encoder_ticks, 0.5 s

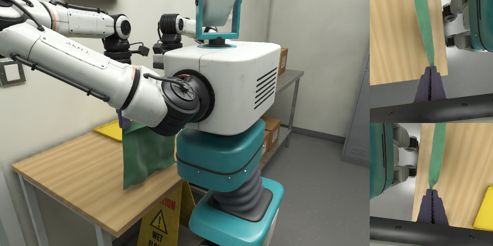R joints 108 31 -77 129 116 -97 14, 272 -89 248, 0 0 -100, 100 -5 0, 2. L joints 130 41 -100 131 123 -85 -8, 283 137 248, 0 1 -100, -100 5 0, 2. Torso joints 398. Base. Camera -230 632 536, 49 -78 -38, -85 -53 -1
3279,2401,1168,3513,3367,949,2207,2,3524,2520,907,3537,3452,1086,1959,2,398,0,0,2048

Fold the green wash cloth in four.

3217,2417,1109,3464,3263,963,2124,0,3467,2498,837,3479,3362,1128,1906,1,397,0,0,2048
